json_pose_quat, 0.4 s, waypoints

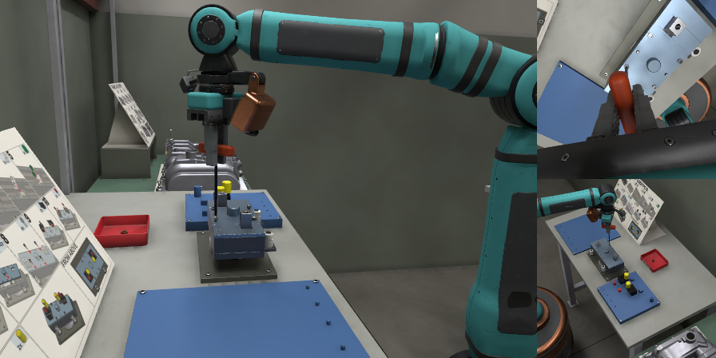R 602 -20 1092, 0 0 -100, -42 -91 0, 17. Camera 450 753 1241, 7 -97 -23, -100 -8 3
{"arm": {"position": [0.602, -0.020, 1.092], "rotation": [0.000, 0.977, -0.213, 0.001], "gripper": 0.017}}

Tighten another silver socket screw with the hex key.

{"arm": {"position": [0.603, -0.020, 1.086], "gripper": 0.000}}
